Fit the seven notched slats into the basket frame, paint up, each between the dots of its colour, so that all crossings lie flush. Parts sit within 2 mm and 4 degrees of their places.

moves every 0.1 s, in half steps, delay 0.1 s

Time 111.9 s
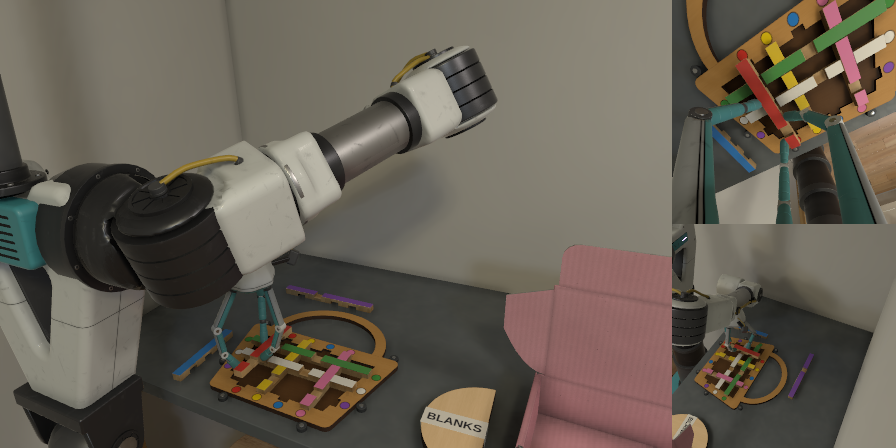C522 R459637438500600500501500400050t500456700i504503699m461523699e534523417

R498504501
hold
R497500499
hold
hold
hold
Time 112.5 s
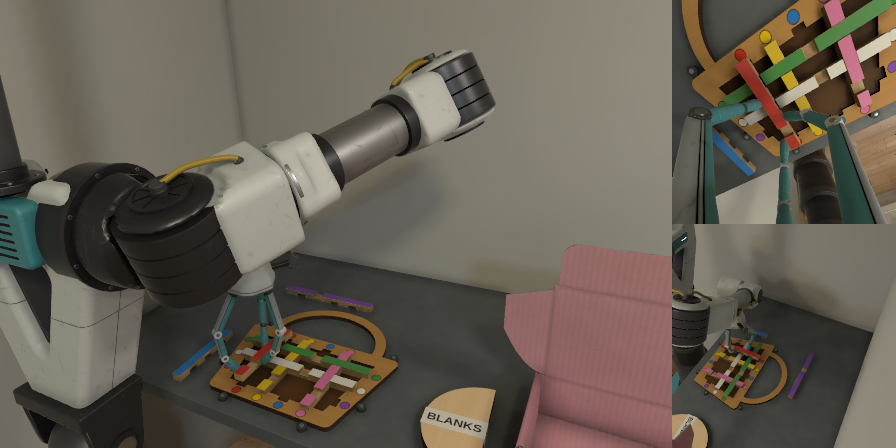C522 R459638438501600500501500400050t500456700i504503699m461523699e534524418

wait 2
R498500501500498500500
R498502501501498502500
R498506501501498502500
R498508501
R497510499
R497510499
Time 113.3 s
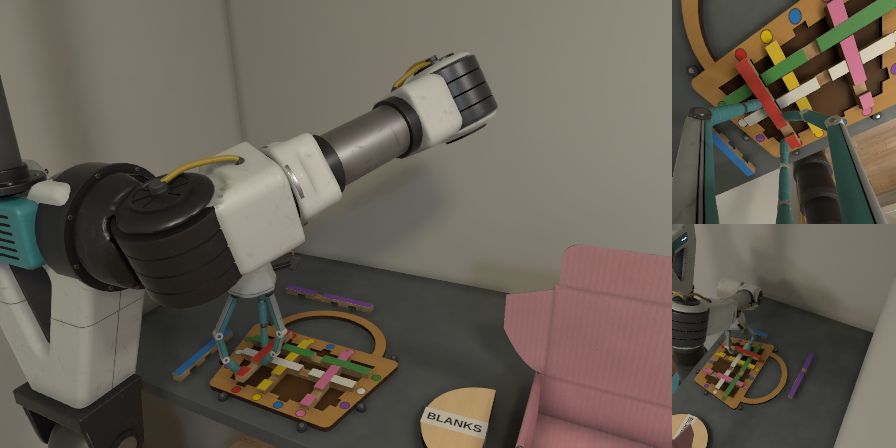C522 R459639438500600501502501400050t500456700i504503699m461523699e534525418

R497508499
hold
R497502499
R496502498
hold
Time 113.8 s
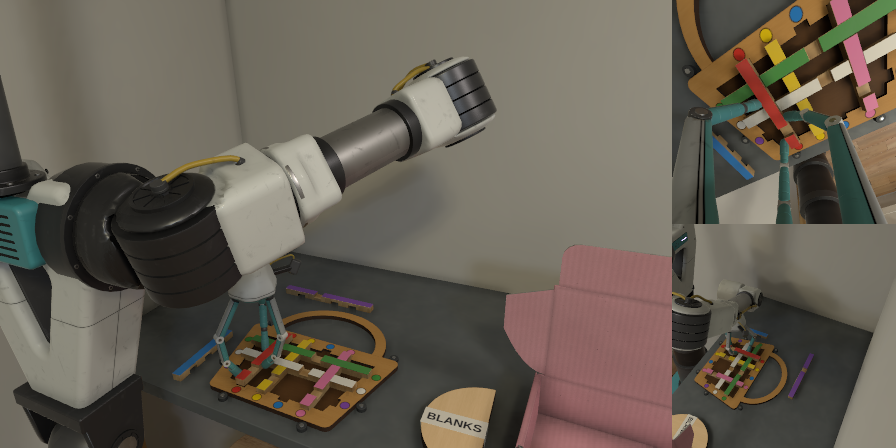C522 R459641438500600501502501400050t500456700i504503699m461523699e534526418

R498502497
R499500498
R500502500
R498502501
R497504499
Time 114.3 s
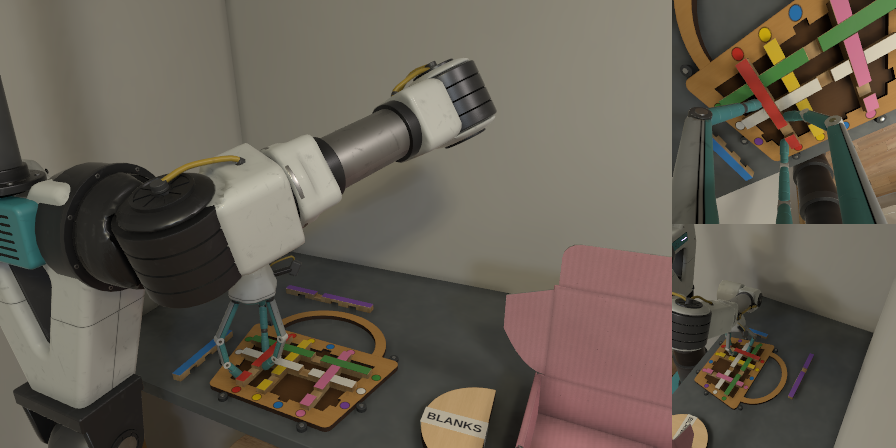C522 R459641438500600501502501400050t500456700i504503699m461523699e534527418

hold
R496502498
hold
hold
hold
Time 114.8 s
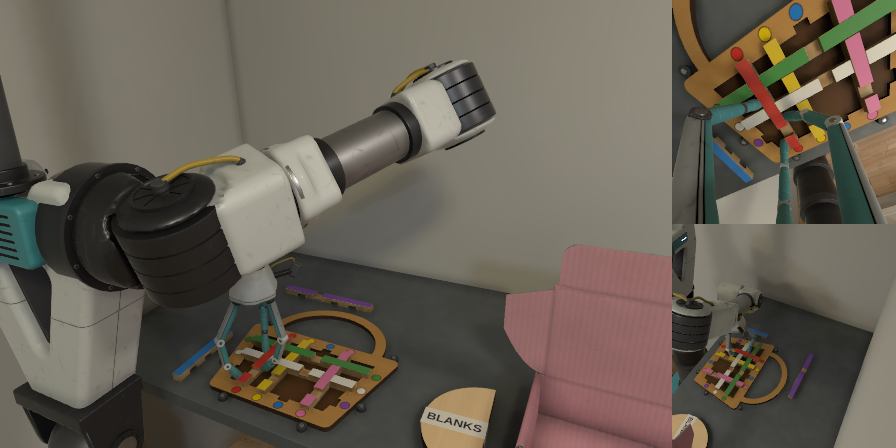C522 R459642438500600501502501400050t500456700i504503699m461523699e534527419

Rt500492500i503502499m496502500
Rt500491500m495503500
Rt500490500i503502499m493504500
Rt500499500i506503501m498501500
Rt500503500i504502501m499501500
Rt500507500i502501501m500501500
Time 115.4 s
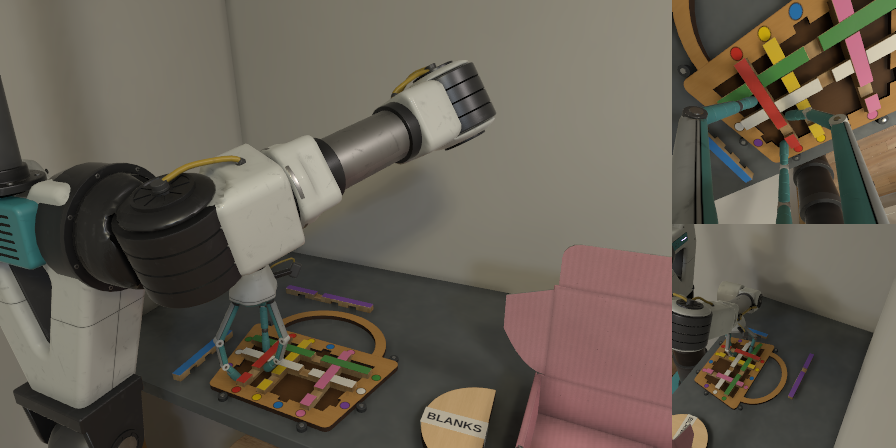C522 R459642438500600501502501400061t500447700i508505698m458525699e534527419

Rt500504500m501500501
Rt500501500m502500500
Rt500498500m503499500
Rm502499500
Rm500499500
Rm499500500
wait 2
R496492500
R495484503i501500501m499501500
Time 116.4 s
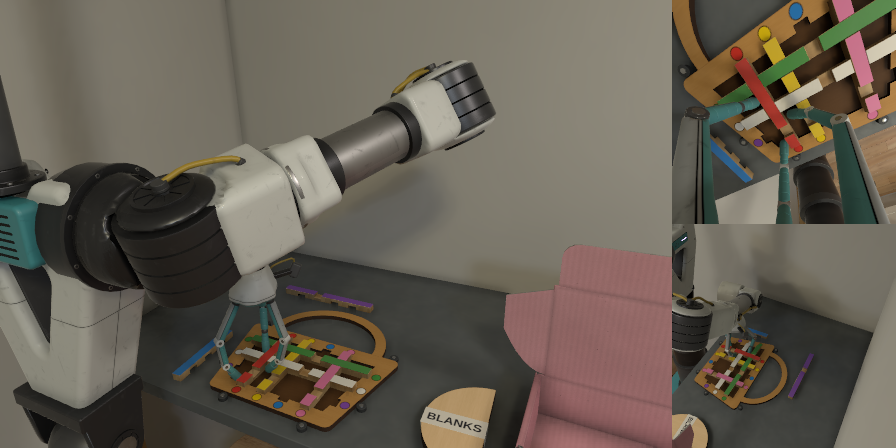C522 R459642438500600501502501400060t500451700i510506699m459524700e534527419

R497462507504504500500
R501442513511512498500
R513428529521534496500m499500500e514450458
R526424550529556498500e515446448
R537432571534576502500e520458445
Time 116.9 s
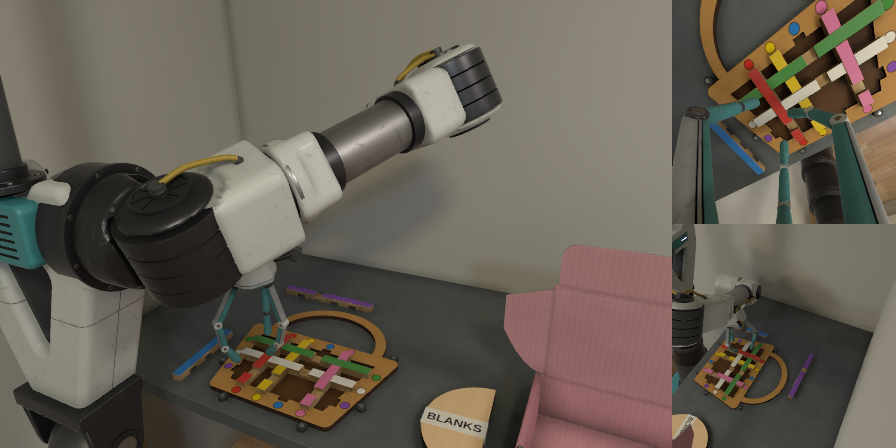C522 R460633442501600508491508401061t500451700i511506700m458525700e535522416

R545444587536590508500e522478449
R549458594535596514500e524494455
R553468601532598518500e523508465
R555476604531598523500e520518471
R557482606529596527500e519522477
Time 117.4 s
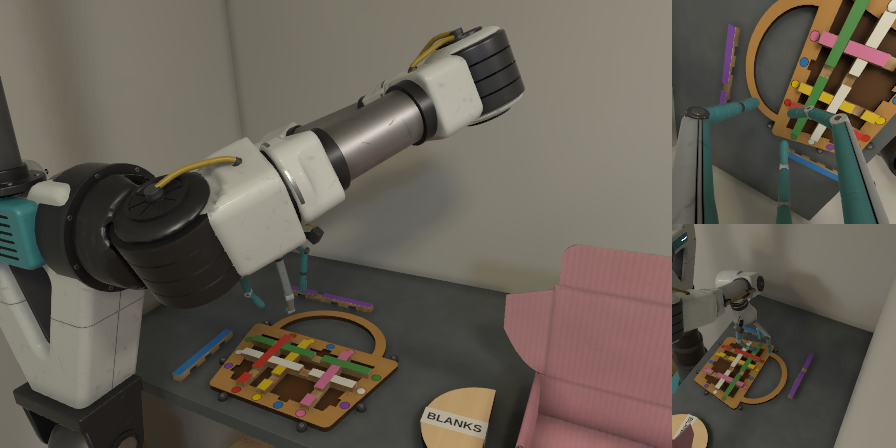C522 R470623462506595529433525430061t500451700i511506700m458524699e539517407

R555490604527592528500
R552496602524584527500
R545502592520570525500
R539506577515554521500
R527510559509536515500e505524504
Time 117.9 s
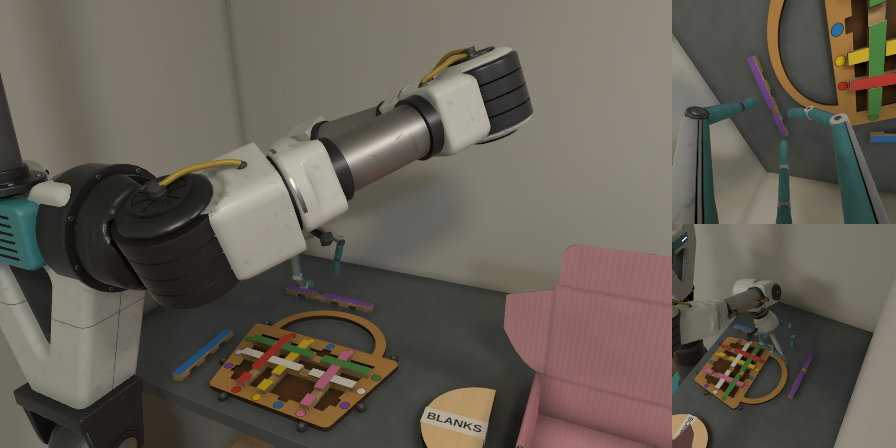C522 R482622483509591540402516485061t500451700i511506700m458524699e541523405

R517512539505522508500
R508510524
R501506509503504501500
hold
hold
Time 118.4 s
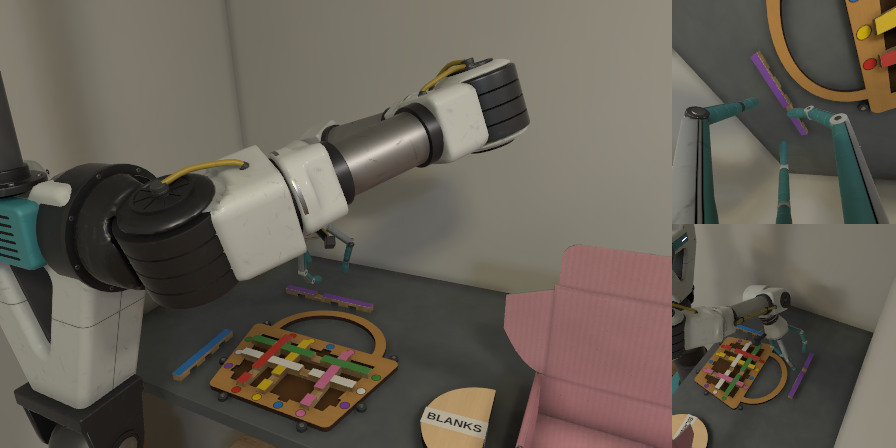C522 R485624491510590542401511499061t500451700i511506700m458524699e541526407

hold
R497498499
R498502504494500501500
R500512512486500504500
R501526521475500506500
R505536530465502508500
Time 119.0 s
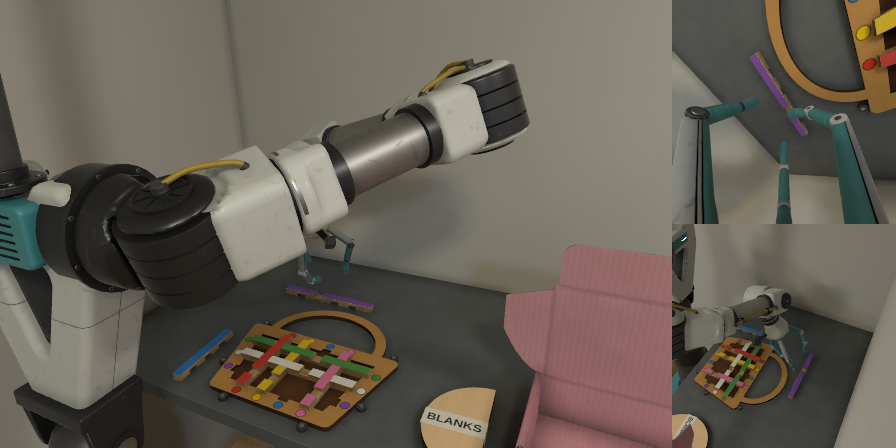C522 R485625491509591540401510499061t500451700i511506700m458524699e541526407

R505542535456502509500
R505546539452502511500
R503552536457500510500
R502554529463500509500
R500552519475500506500
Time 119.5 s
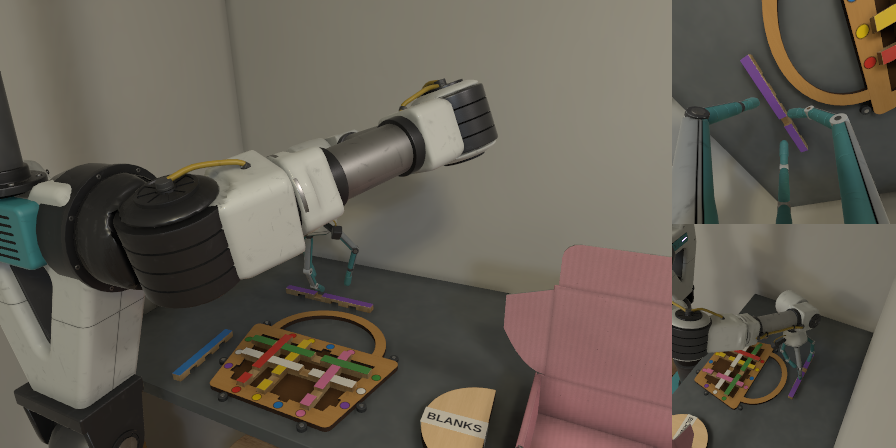C522 R486634496503599512400503498061t500451700i511506700m458524699e535534420

R499542510486500504500
R499528503
R500514500
hold
hold
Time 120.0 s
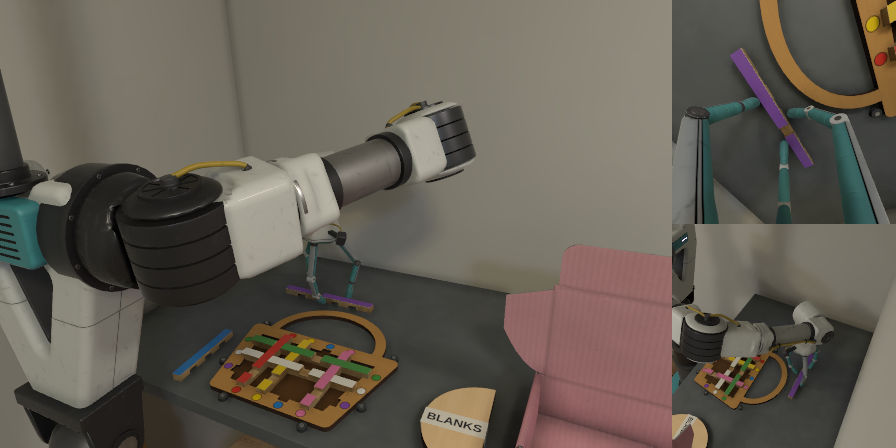C522 R487643498500600500400500497061t500451700i511506700m458524699e531541426

hold
Rt500504500i493497499m504498500
hold
Ri494496499m503498500
Ri497498499
Ri495497498
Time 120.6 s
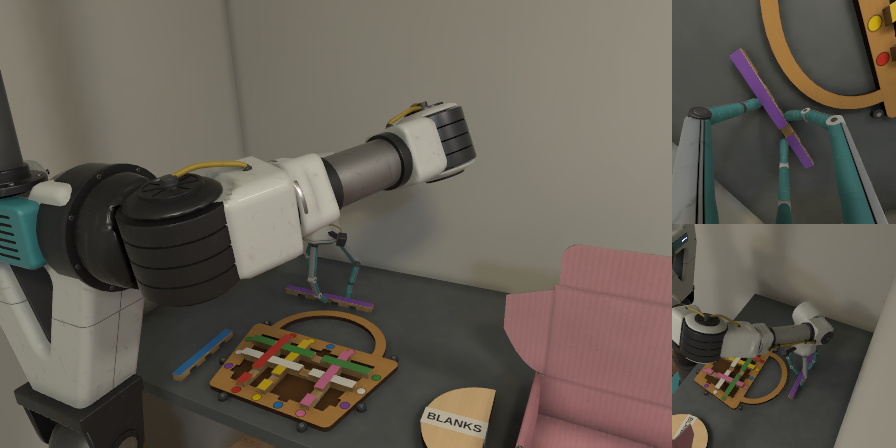C522 R487643498500600500400500497052t500454700i506504699m461523700e531541426

Rt500502500i493496497m502500500
Ri492495496
Rt500503499m504500500
Rt500504499m505500500
Rm506501500
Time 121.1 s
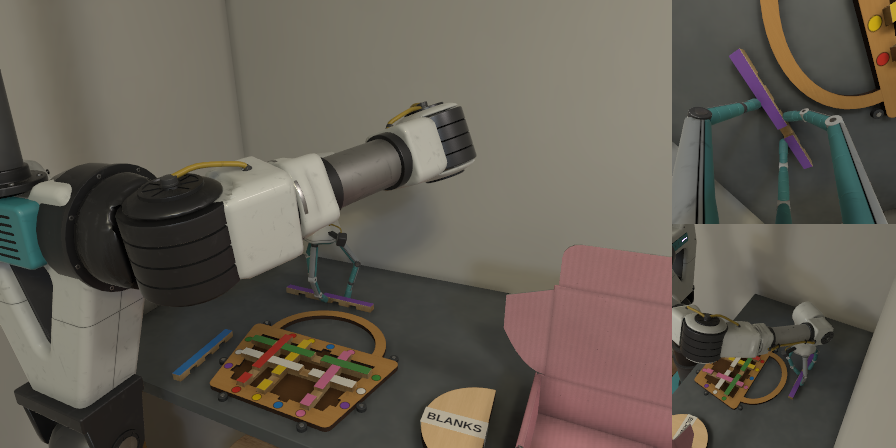C522 R487643498500600500400500497051t500455700i504502698m460522700e531541426

Rm507501499
Ri493496498m507502499
hold
hold
R497482495499496498500e501488497
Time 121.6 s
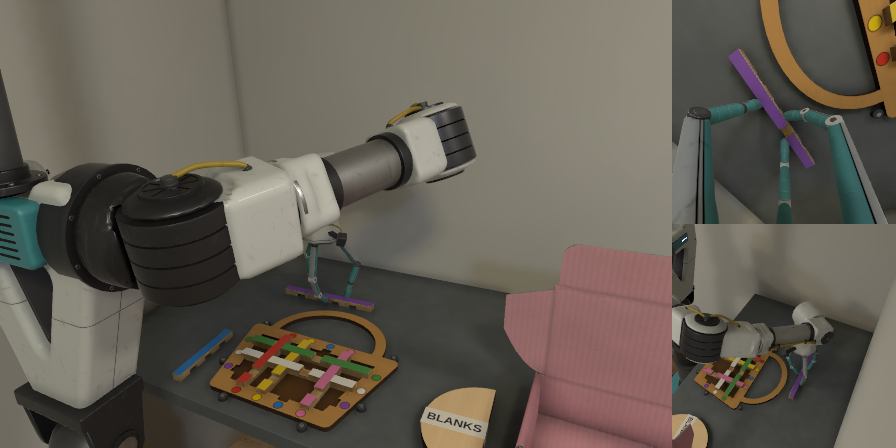C522 R487643498500600500400500497050t500456699i505503699m463523699e531541426

R494468490499486498500e505478490
R490454473500468500500e513472480
R485454457500446500500
R484458440500424500500
R480464430500408500500
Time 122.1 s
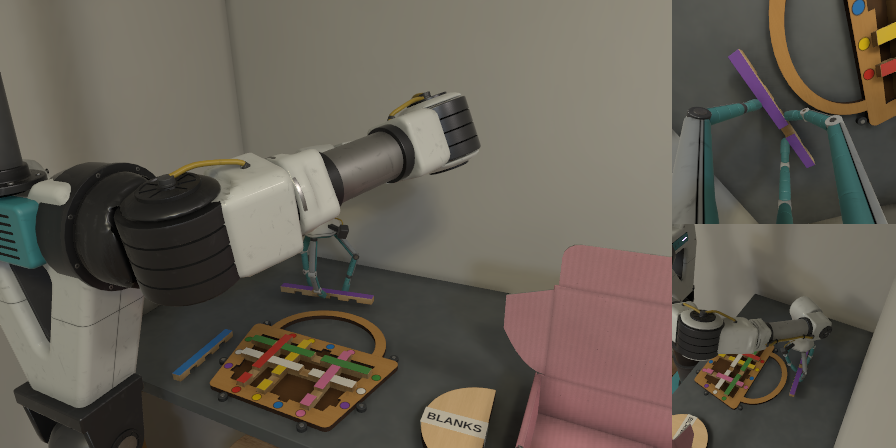C522 R486637494500600500401500483050t500456699i505503699m463524699e532537423

R479470421500398500500
R477476418500394500500
R476480416497392499500e526490458
R476484416497392499500e524490459
R477488418499392498500e522492460
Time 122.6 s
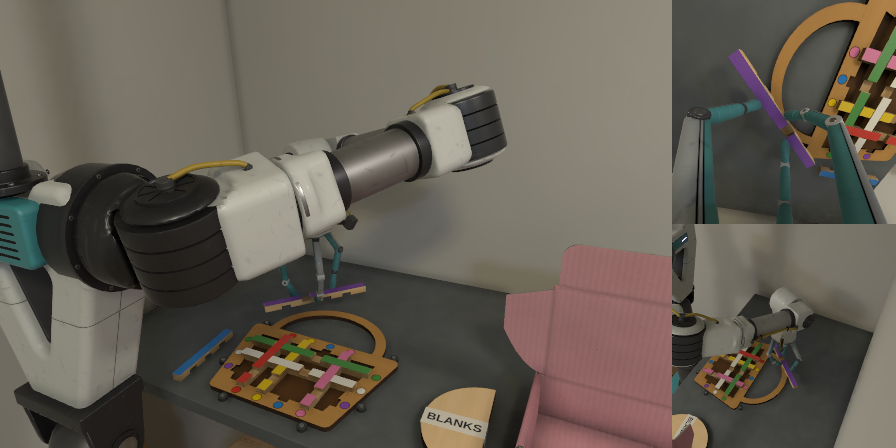C522 R482632479500600501436500423050t500456699i505503699m463524699e539534414

R478490415500392500500e523500457
R478492415498392501500e523502457
R478494415498390501500e520498460
R476496416498390501500e520502460
R476496416500390500500e520502460
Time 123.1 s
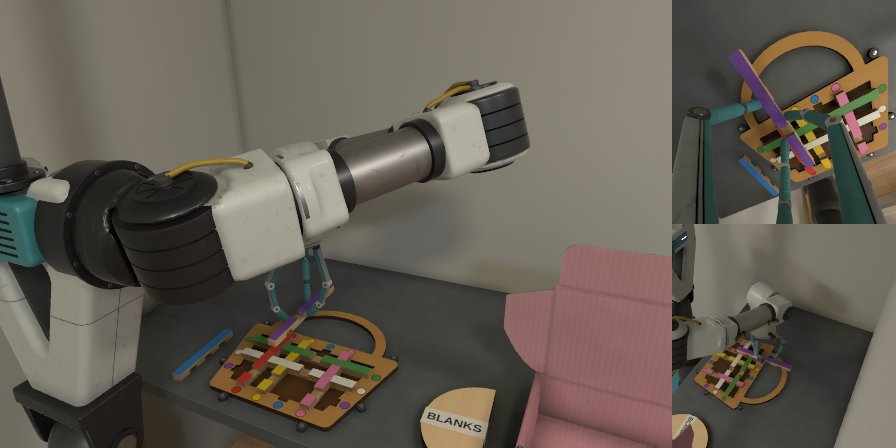C522 R478630462500600500508500400050t500456699i505503699m463524699e543533407

R476498416500392500500e516506464
R476498416499392498500e517500466
R476502416497392499500e513504471
R477506418497392499500e514504470
R479506424498398501500
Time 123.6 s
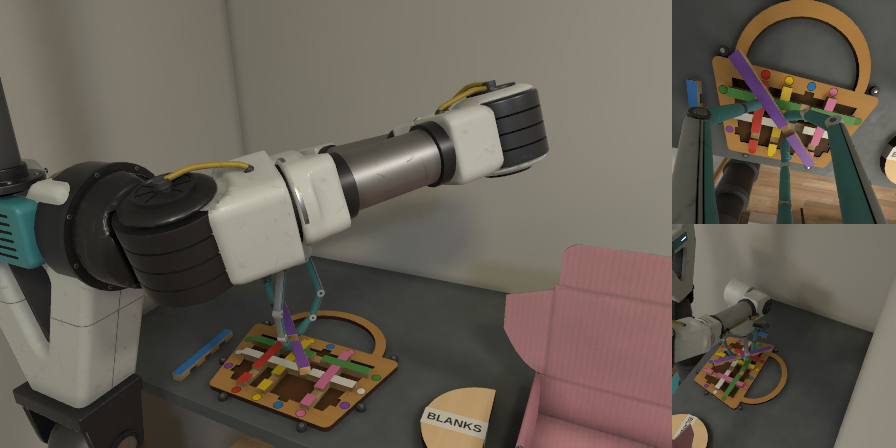C522 R474630444500600500576500435050t500456699i505503699m463524699e546532400

R479510428498406501500
R482516441500422500500
R485524453500440500500
R491526470500462500500
R494526483
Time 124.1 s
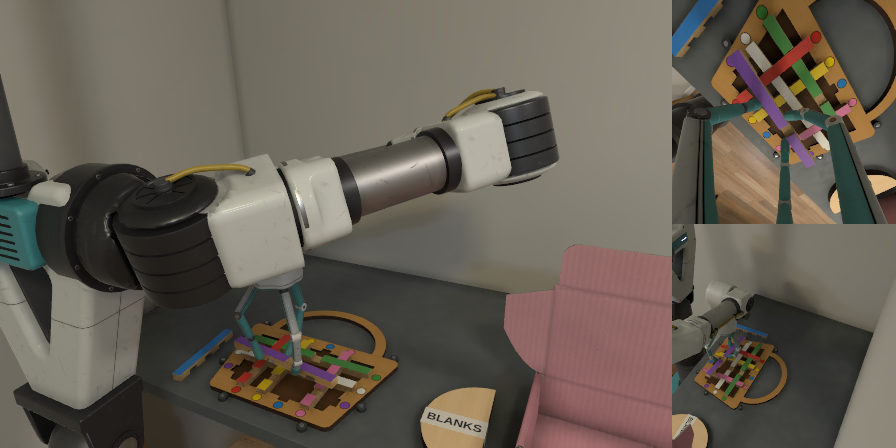C522 R470633431500600500600500493050t500456699i505503699m463524699e547534397

R497520495
R497514499
R497508502
R497506499
Re501496494
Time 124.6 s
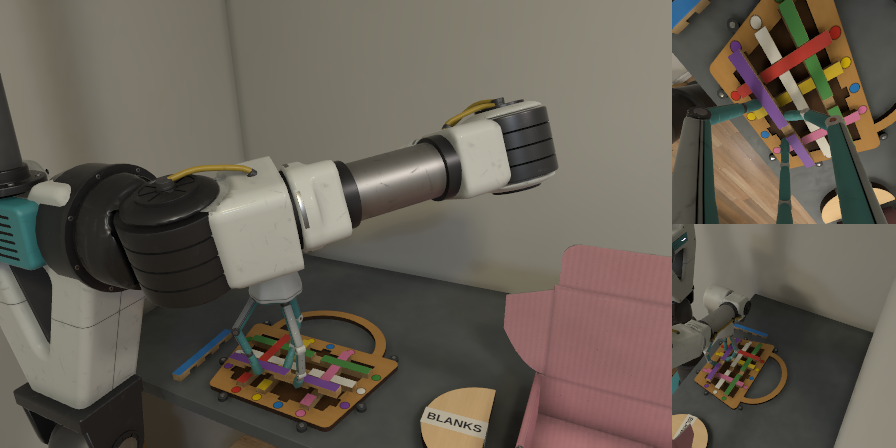C522 R470637429500600500600500501050t500456699i505503699m463524699e547537398

hold
hold
hold
hold
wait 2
R496498498503502498500
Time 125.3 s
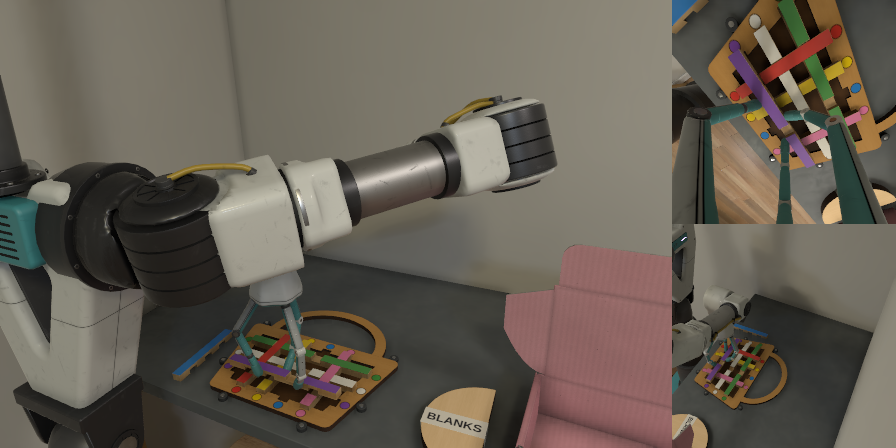C522 R470638429500600499600500501050t500456699i505503699m463524699e547536398

R493500497505502497500
R493504497
R493508497
R496510498
R498510497
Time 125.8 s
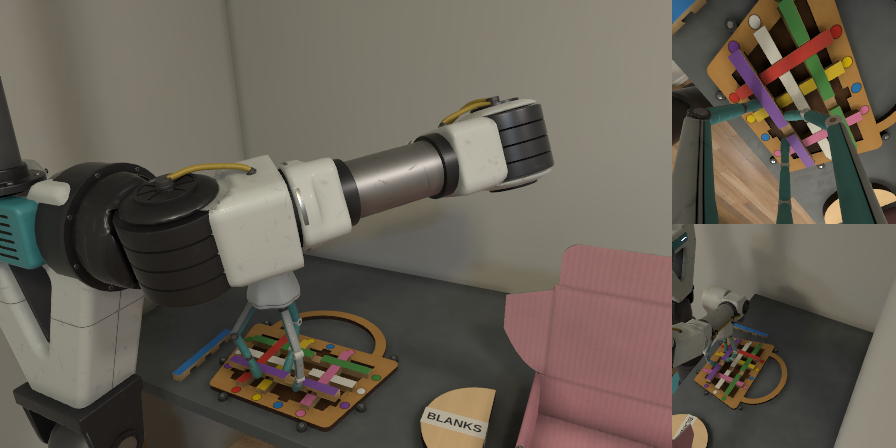C522 R470639428501600502600499500050t500456699i505503699m463524699e547537399

R499508498
hold
R498502501
R497500502
R496500500
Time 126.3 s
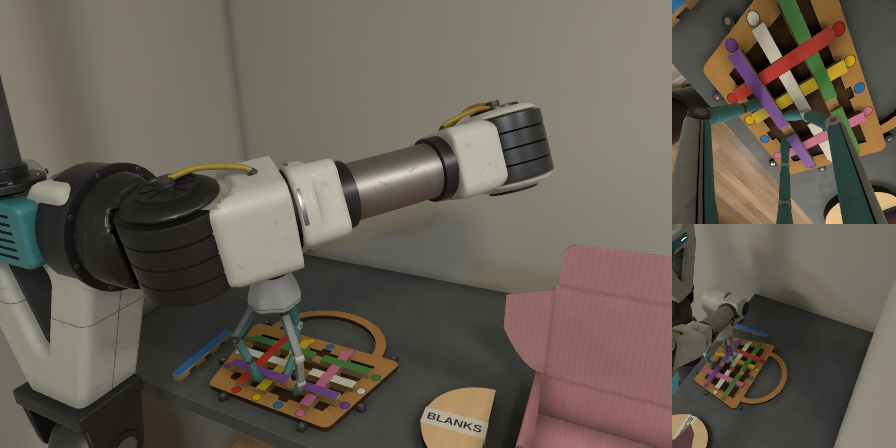C522 R470641428501600502600499500050t500456699i505503699m463524699e547538399

R494500499
R496502498
R498502497
R499504498
R497504499
